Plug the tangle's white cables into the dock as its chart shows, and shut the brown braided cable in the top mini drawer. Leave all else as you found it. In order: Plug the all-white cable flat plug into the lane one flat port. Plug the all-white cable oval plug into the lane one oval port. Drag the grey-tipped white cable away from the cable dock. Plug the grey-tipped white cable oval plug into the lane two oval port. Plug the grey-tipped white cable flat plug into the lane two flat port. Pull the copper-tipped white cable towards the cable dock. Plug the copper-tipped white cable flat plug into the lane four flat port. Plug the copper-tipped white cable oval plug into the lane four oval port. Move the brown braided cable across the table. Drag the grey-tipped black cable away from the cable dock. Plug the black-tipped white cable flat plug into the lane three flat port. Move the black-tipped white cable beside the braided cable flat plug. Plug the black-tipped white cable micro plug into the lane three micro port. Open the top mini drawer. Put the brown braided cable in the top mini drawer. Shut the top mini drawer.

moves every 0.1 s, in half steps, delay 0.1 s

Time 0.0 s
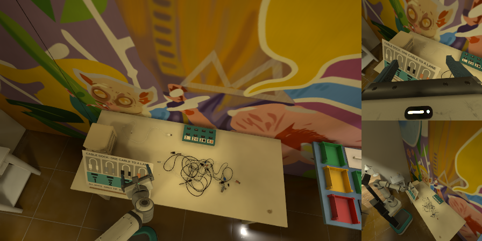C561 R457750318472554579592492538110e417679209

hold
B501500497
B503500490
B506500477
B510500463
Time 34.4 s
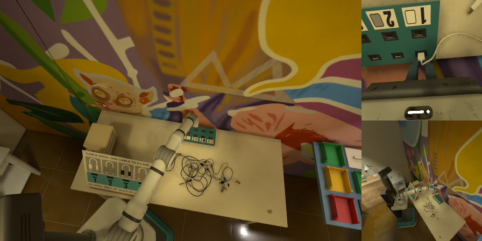C561 R533852430503596527401499516014e491760338

R500500500
hold
hold
R500498500
R500496500
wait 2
R500496500500500500511
R500498500
hold
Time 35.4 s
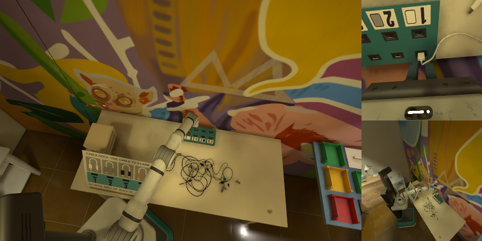C561 R533852430503596527401499516015e491760338

R500500500
hold
hold
hold
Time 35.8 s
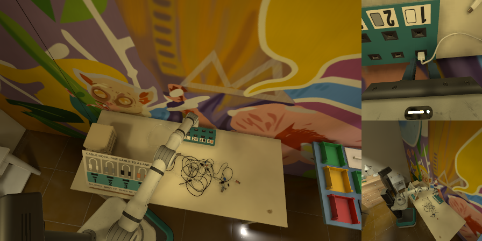C561 R533851431503596527401499516025e491760338

hold
R501490498
R499478496
R498464493501498498500
R496456488499496496500
R490454486494488492500
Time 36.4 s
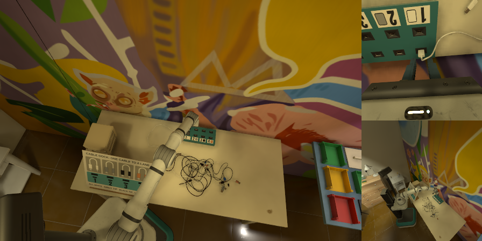C561 R533847430503596527401499516025e491756338

R483460482492478487500
R477478480489468477500
R473492478486458472500
R471500480483454469500
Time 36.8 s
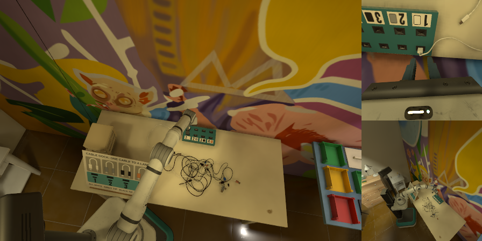C561 R530839426510597523401511500025e486745336

R471504480482452466500
R469504479484452467500
R468506481484452467497
R470504482484452467497
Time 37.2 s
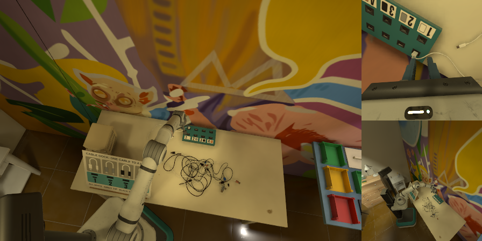C561 R524840422527595518412531463025e478737336

R470504482482452466500
R468504481482452466500
R470502482484452467500
R470502484483452469500
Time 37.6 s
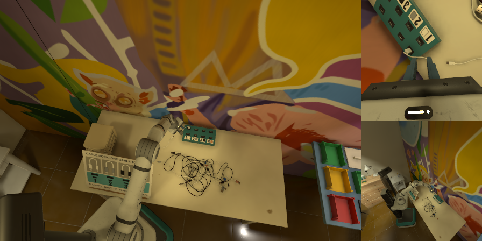C561 R517841418543588519442543431022e470732336

R468504483483450469500
R467504485484450467500
R467504485484452467500
R471502486484452467500
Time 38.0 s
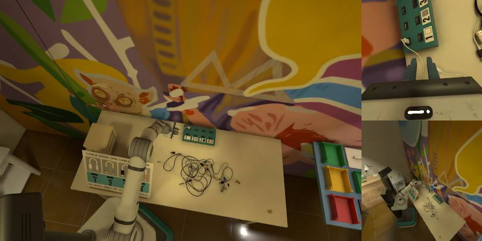C561 R510842414555579527483543411022e464728336

R472506489484452467500
R477512492484450467500
R482520496484450467500
R490528499484452467500
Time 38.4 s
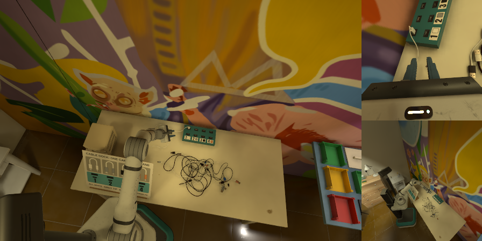C561 R504843412562568540526530408022e459727336

R495532503484452467500
R497530503486458472500
R499526504489464477500
R499518502491474482500
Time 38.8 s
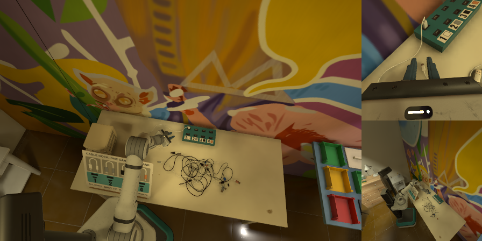C561 R503850412560559554561510421022e460732339

R499512502496484488500
R497506501497492495500
R500502500
hold
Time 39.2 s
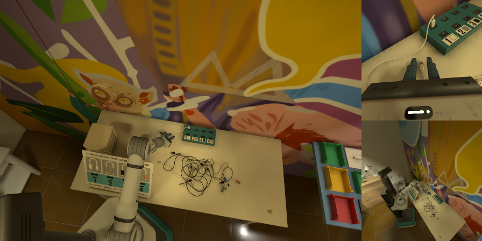C561 R502853412558556559571500430022e461735340

hold
R500506500
R499516502
R499528504
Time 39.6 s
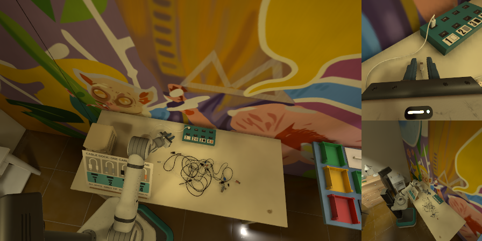C561 R502853412558556559572500430022e462735340

R499532504
R499526502
R499516502
R500508500
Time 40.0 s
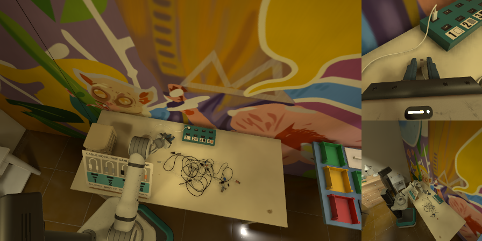C561 R502859413558556559571500430022e462740343

R500502500
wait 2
R500502500
R500506500
R500508500
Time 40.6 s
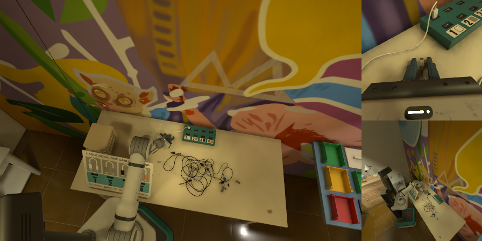C561 R502861413558556559571500430022e462742343

R500508500
R500500500
hold
hold
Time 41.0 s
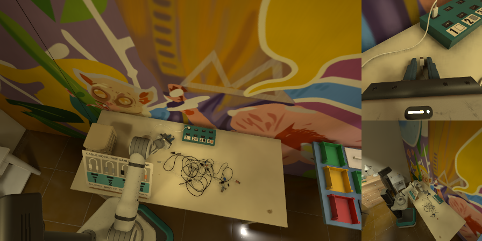C561 R502862413558556559571500430022e462742343

hold
hold
hold
R500500500500500500478
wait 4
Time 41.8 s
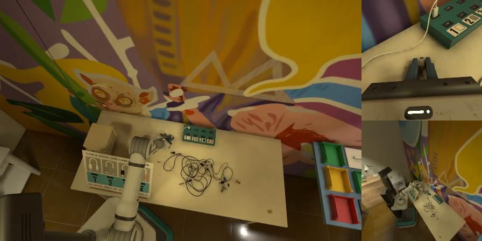C561 R502862413558556559572500430012e462742343

hold
hold
hold
R500490500503506505500
R500476500505512510500
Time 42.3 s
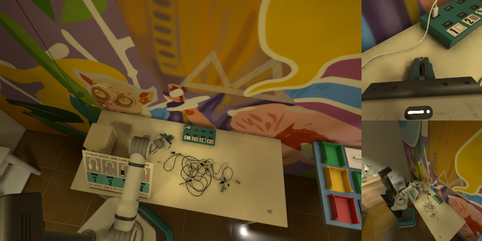C561 R502861413558556559571500430010e462742343

R497458501511520518500
R494444504515528526500
R490430511516536533500
R485422518519542538500
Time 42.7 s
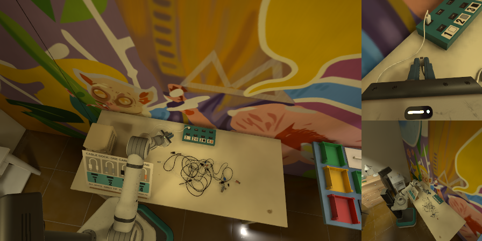C561 R502852414558561554557518419010e460735340

R481420525519542538500
R480424529519540538500
R478430528520540536500
R480432527518538535500
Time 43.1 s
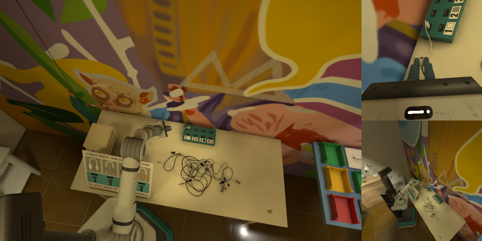C561 R497835419555570546521541411010e457723334

R485432525518538535500
R492432523518538535500
R504434520520540536500
R515438518521540539500
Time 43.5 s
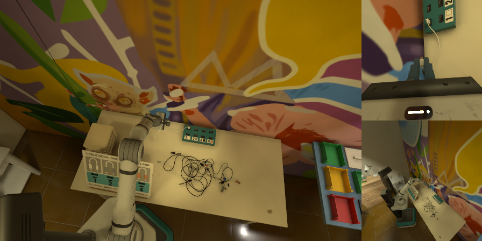C561 R495820425548578541483554417010e456716329

R530460510520542540500
R544484502520544540500
R552516496520544540500
R556540491522544541500
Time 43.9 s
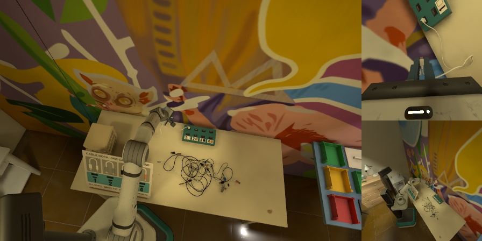C561 R502813427536584540443554438010e461714326

R558556485522544541500
R556562483520542540500
R554560482519540538500
R551556481520538536500
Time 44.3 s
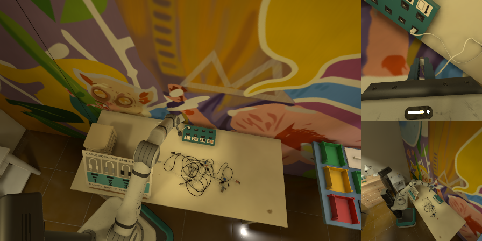C561 R515825424523587544413538469010e473719327

R544548481517536531500
R540542480516532528500
R535536478515528526500
R532532475513526525500
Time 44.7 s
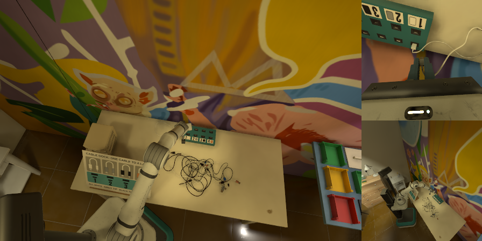C561 R523835420515586549402521494010e482725327

R527532477509524522500
R523534480509520518500
R517534487508514513500
R509530491506510508500
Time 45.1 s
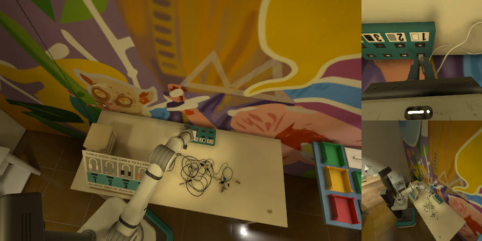C561 R530843415510584554401503513010e489728326

R504524495
R501516498
R500508500
hold
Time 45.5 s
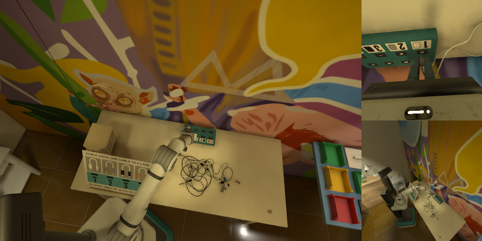C561 R531848414510583555401500517010e491732327

hold
hold
R499508502499500502500
R498518506
R498518506
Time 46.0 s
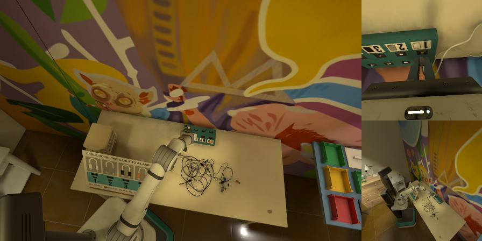C561 R531848415509583555401500516010e492732327

R499512502502502501500
R500508500
R500506500500500500500
hold
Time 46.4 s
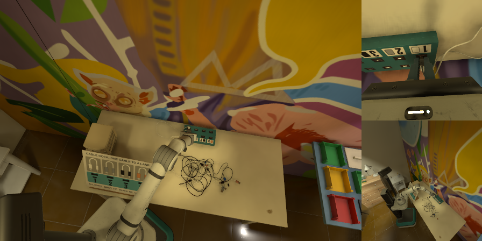C561 R531852415509583556402499517010e492735328

hold
hold
R498504499
hold
R496504501
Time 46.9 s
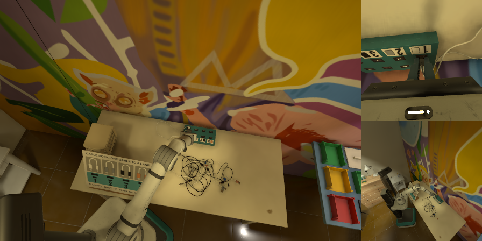C561 R531852415509583555401500517010e492735328

hold
hold
R496504501
R496506499
R498508499
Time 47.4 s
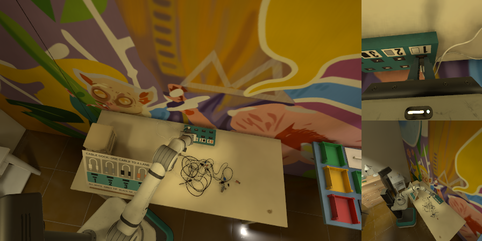C561 R531852415510583555402500517010e492735329

R500510500
hold
hold
R501512498
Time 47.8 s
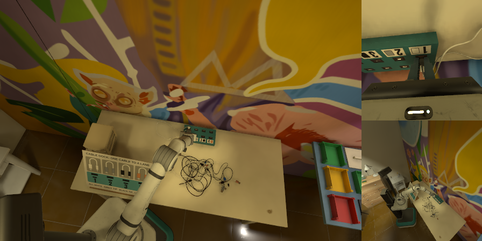C561 R531852415509583556401500517010e492735329

R501516498
R500520500
R500520500
hold
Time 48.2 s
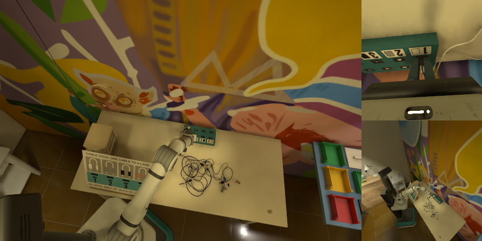C561 R531852415509582556401499517010e492736329

R500514500
hold
hold
R500508500
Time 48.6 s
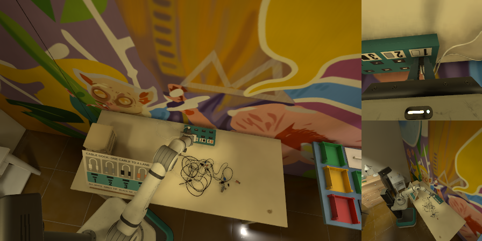C561 R531853415509582556401500517010e493736329

R500504500
R500502500
R500500500
hold
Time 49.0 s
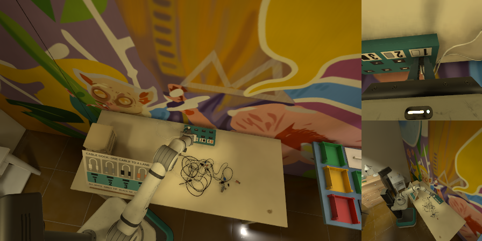C561 R531853415509583555401499517010e492736329

hold
R500498500
hold
hold
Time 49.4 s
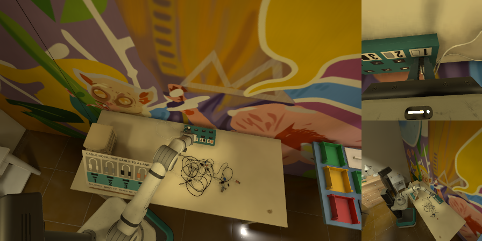C561 R531853415509583555401500517010e492736329

hold
hold
R500496500
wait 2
R500496500500500500510
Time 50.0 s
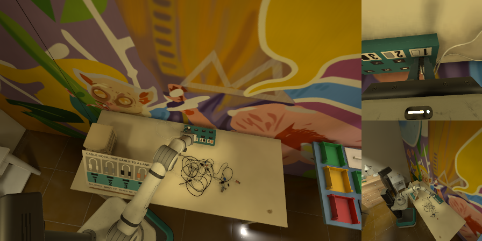C561 R531853415509583555401500517010e492736329

R500498500
hold
hold
hold
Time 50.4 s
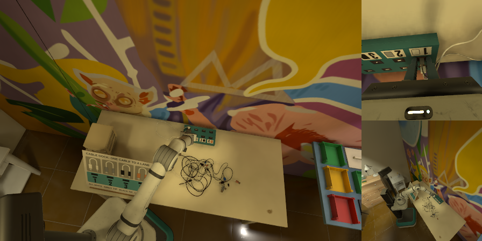C561 R531853415509583555401500517020e492736329

hold
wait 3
R499500497
hold
R500500500
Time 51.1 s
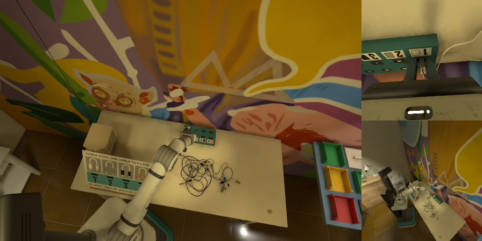C561 R531853415509583555401499517020e492736329

hold
hold
R499490496
R497478491
R497464484501502503500
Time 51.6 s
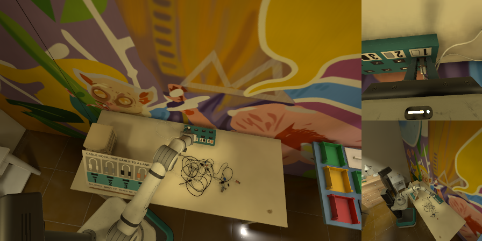C561 R531853415509583555401499517020e492735328

R493458477499504504500
R489458469497510509500
R483466463494516517500
R479480457491524527500
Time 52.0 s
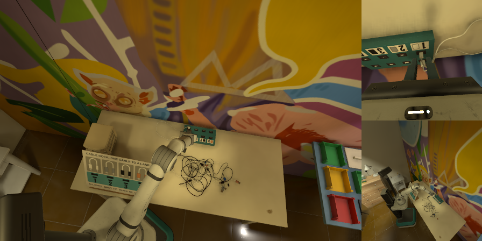C561 R529844410508584554402496521020e491727324

R473494453489530532500
R468502449487536538500
R465504446485540544500
R464502444487542546500
